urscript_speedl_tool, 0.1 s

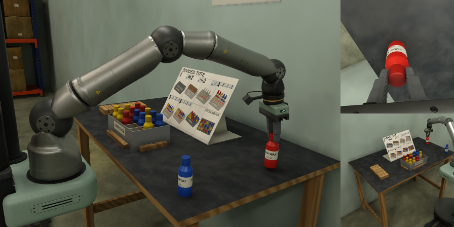R 356 360 963, 14 99 3, -21 0 98, 26. Base. Camera 482, 0 28 96, 100 -1 0

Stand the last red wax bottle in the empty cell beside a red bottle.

speedl(in_tool([0.100, 0.135, -0.129, -0.01, 0.00, -0.09]), a=5)
rq_move(255)
set_base([0.000, 0.000, 0.00])
